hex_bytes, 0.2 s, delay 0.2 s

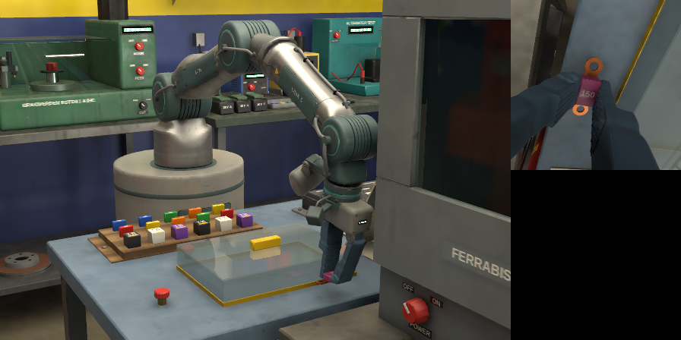R 130 462 1142, -9 99 14, -52 -17 84, 18. Base. Camera 499, 0 24 97, 100 0 0

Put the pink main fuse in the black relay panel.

7F982877481180A7C8FFF800800800
